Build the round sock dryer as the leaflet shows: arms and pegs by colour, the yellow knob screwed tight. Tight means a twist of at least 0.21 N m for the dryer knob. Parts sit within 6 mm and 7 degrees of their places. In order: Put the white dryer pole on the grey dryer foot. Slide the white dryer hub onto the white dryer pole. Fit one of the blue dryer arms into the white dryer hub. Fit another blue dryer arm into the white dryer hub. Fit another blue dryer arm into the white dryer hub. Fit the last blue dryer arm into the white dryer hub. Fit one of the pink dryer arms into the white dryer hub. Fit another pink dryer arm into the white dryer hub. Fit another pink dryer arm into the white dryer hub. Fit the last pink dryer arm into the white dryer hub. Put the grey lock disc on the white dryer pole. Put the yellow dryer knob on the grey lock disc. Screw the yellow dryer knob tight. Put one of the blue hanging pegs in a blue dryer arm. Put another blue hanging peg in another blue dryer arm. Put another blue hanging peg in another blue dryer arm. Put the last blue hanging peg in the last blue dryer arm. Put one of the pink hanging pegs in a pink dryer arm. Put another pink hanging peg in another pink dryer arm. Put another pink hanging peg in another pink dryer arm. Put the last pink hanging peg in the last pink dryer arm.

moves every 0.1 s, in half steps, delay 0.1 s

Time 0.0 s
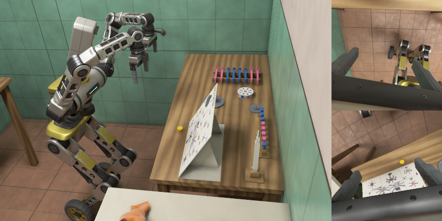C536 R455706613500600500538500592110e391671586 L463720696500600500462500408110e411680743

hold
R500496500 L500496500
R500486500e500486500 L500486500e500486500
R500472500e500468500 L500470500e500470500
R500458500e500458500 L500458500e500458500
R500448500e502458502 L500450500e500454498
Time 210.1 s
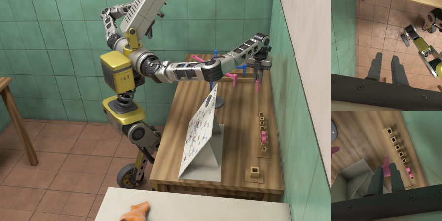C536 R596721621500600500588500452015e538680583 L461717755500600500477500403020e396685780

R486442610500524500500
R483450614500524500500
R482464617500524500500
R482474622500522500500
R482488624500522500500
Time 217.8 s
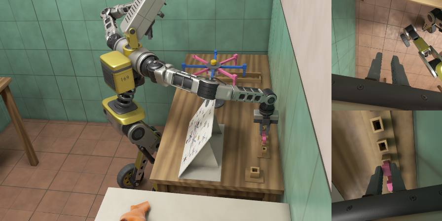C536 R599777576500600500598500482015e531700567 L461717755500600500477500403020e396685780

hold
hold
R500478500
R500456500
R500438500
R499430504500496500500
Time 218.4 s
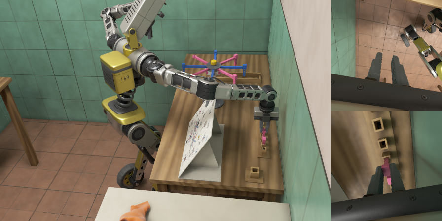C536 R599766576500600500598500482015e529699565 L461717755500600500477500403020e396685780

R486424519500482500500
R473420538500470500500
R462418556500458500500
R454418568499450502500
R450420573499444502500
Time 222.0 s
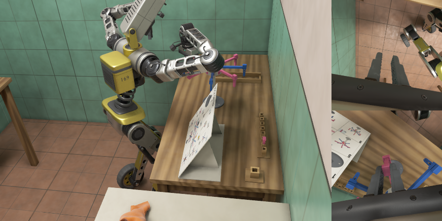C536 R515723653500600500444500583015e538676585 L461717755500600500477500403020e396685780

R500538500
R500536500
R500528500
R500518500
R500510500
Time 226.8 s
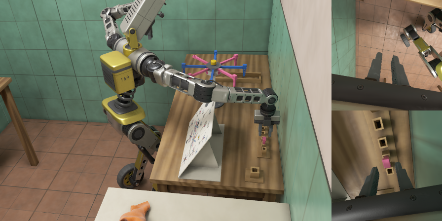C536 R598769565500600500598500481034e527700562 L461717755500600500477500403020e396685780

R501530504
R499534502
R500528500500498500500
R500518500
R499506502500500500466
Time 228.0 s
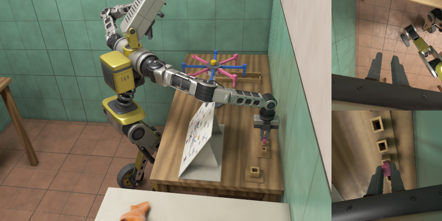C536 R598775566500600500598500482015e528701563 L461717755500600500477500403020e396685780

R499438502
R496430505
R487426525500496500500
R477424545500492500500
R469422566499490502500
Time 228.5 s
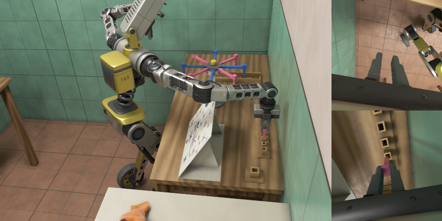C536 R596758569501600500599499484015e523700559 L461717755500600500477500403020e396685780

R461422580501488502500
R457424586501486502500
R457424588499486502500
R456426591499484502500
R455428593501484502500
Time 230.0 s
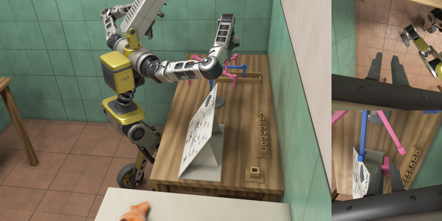C536 R559705644500600500596500528015e537675583 L461717755500600500477500403020e397685780

R446474610502484501500
R446482610501484502500
R446488610501484502500
R446494612500484500500e500466596
R444500611501484498500e493468598
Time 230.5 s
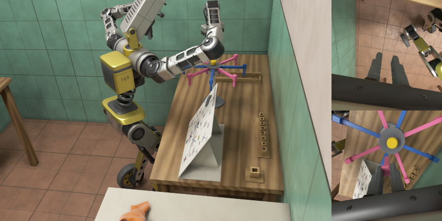C536 R544700674500600500590501543015e540665608 L461717755500600500477500403020e397685780

R444506611502486499500e491478599
R446516610502486501500e488490601
R450526604502488501500e485498598
R456538589502490501500e487508584
R465548571502492501500e490514566
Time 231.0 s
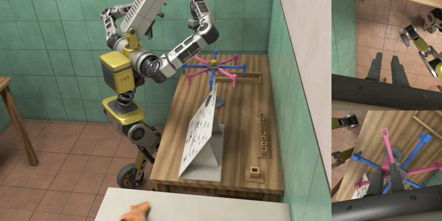C536 R530704703500600500584500554015e536662635 L461717755500600500477500403020e397685780

R482550543
R493544519
R498526506
hold
hold
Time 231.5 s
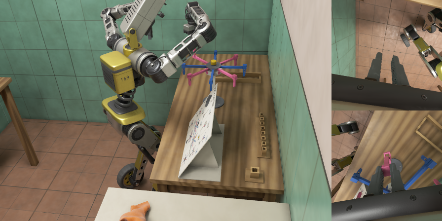C536 R526714711500600500583500556015e536666640 L461717755500600500477500403020e397685780

hold
R502504501
R504510501
R502516501
R500518500
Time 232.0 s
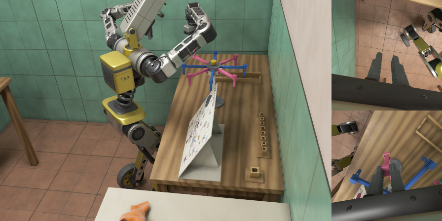C536 R526716711500600500583500556015e537667640 L461717755500600500477500403020e397685780

R500526500
R500534500
R500538500
R500538500
R500538500
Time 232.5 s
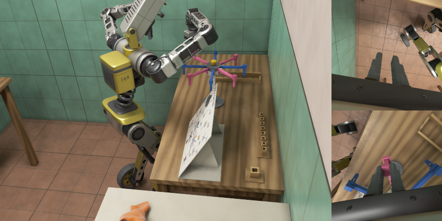C536 R526725711500600500583500556015e539670640 L461717755500600500477500403020e396685780

R500534500
R500528500
R500518500
R500510500
hold
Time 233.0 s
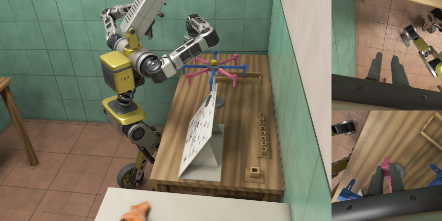C536 R526731712500600500583500556015e540673641 L461717755500600500477500403020e397685780

hold
hold
R500500500500500500513
hold
hold
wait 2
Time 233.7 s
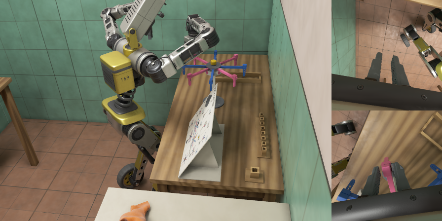C536 R526731712500600500583500556028e540673641 L461717755500600500477500403020e397685780

hold
R500478500
R497452497
R487424486
R476406475e481450478
R467398468
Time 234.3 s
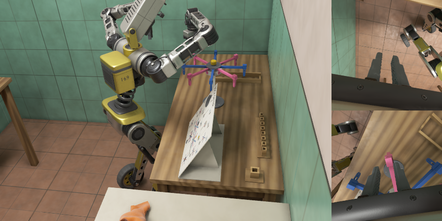C536 R523717709500600500583500556028e537666638 L461717755500600500477500403020e397685780

R467402468
R474426474
R484452483
R492476492
hold
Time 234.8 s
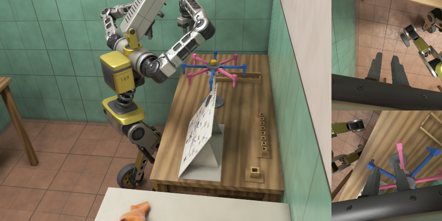C536 R517699703500600500583500556028e534658634 L461717755500600500477500403020e397685780

R500500500
hold
hold
hold
hold
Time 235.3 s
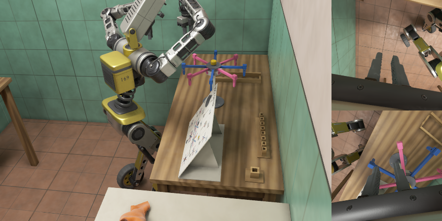C536 R517699703500600500583500556028e534658634 L461717755500600500477500403020e397685780

hold
hold
hold
hold
hold
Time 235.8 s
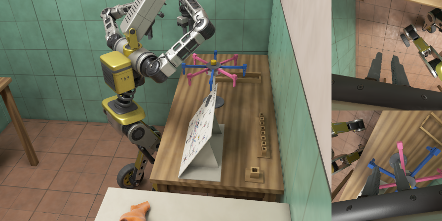C536 R517699703500600500583500556028e534658634 L461717755500600500477500403020e397685780

done
